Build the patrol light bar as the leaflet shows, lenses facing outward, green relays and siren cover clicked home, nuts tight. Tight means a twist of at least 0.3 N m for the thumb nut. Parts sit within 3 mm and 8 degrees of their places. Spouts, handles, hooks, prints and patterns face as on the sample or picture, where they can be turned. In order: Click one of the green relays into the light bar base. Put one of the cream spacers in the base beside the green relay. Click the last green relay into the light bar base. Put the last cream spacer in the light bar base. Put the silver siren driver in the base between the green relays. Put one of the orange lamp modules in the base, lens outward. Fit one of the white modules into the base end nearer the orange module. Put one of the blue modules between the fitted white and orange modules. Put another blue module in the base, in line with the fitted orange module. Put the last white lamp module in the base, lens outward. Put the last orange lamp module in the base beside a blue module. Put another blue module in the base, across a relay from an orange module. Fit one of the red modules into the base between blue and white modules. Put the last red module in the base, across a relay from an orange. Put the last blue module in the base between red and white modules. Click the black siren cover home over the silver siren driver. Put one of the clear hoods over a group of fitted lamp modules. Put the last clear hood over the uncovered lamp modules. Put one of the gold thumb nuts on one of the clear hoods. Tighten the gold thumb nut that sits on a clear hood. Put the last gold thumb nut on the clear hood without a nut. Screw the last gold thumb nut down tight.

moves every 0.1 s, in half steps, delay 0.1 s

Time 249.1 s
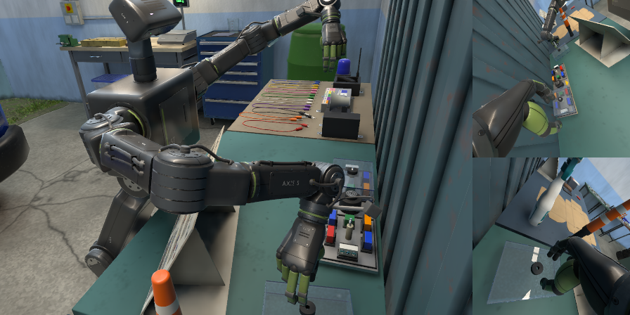C529 R526644362500600500444500417047t515516624i524578625m507578625r490540566l478539560e473572356 L574575534500600500506500600046t515484624i524423625m506423625r490459566l479461560e511555570

R496498495 L496498495
R496498493
hold
L495496497
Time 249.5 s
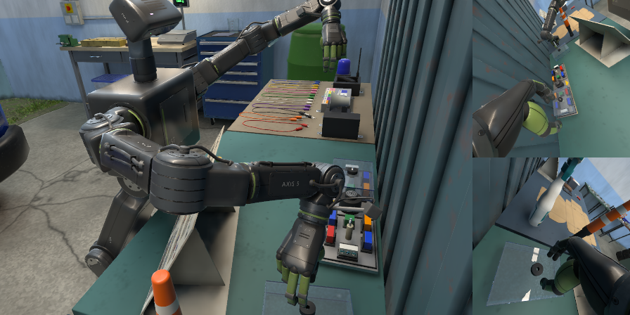C529 R526644361500600500444500417047t515516624i524578625m507578625r490540566l478539560e473572356 L574575534500600500506500600046t515484624i524423625m506423625r490459566l479461560e511555570

hold
hold
R499504498
R501514497500502500500
R503528497503504501500
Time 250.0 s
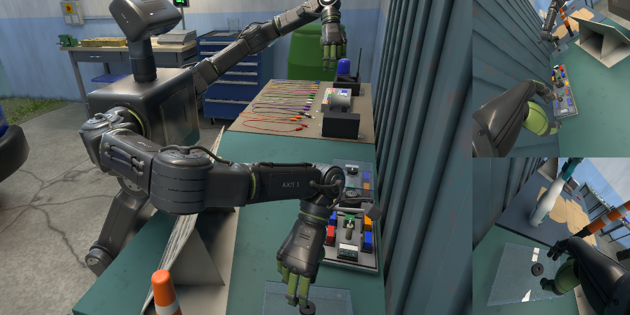C529 R527645361500600500444500417047t515516624i524578625m507578625r490540566l478539560e474573356 L574575534500600500506500600046t515484624i524423625m506423625r490459566l479461560e511555570

R504538494502504499500
R504538494
R501534497
R499526498500500500500
